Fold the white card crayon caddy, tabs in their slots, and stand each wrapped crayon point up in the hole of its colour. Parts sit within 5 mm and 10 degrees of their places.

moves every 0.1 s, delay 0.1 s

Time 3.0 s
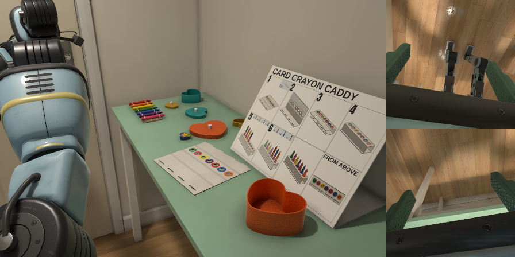C525 R439584374499600500457499590110e460563307 L404570458501600500544500410110e357551508

hold
R500498500 L500498500
R500492500e499494500 L500492500e499493499
R500485500e498486500 L500485500e498485499
R500480500e497480499 L499480500e497479498
R499476500500500500500e497477499 L499476500500500500500e498477498
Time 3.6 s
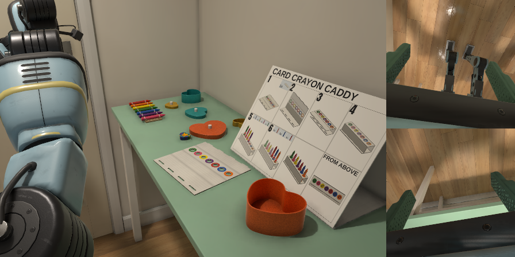C525 R439579374500600500457499590110e459559307 L404565458501600500544500410110e357547508

R500470500e497473500 L500470500500500499500e499473497
R500472500500500499500e497474500 L500472499e499474497
R500475500e497476499 L500475500e498476497
R500478500e497478498 L500478500e498477498
R500478500e496478498 L500478500e498477498
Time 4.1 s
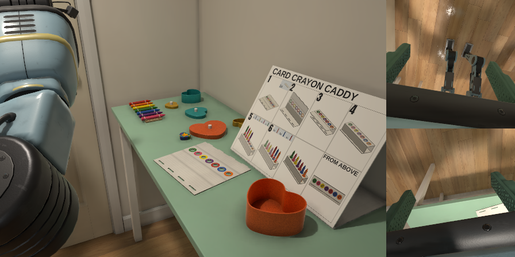C525 R439564374501600501457500590110e458546307 L404550458502600500544499410110e356534506

R500478500e496478498 L500478500e497477497
R500476500e496477498 L500476500e497476497
R500480500e496480498 L500480500e497479497
R500481500e495482498 L500481500e498481497
R500482500e495481498 L500482500e497481497
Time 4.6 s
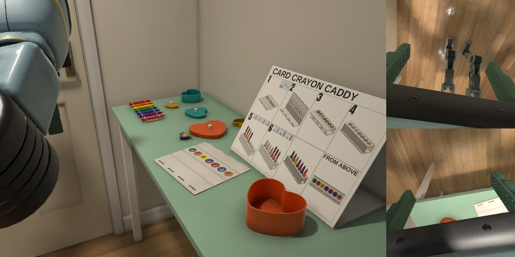C525 R439552374500600501457500590110e456534307 L404539458502600500544499410110e354521505

R500487500e494484497 L501487500e496483497
R500495500500500501500e495491497 L501495500500500501500e496489498
R501500501500500501500e497497498 L501500500e498496499
hold
R500499500
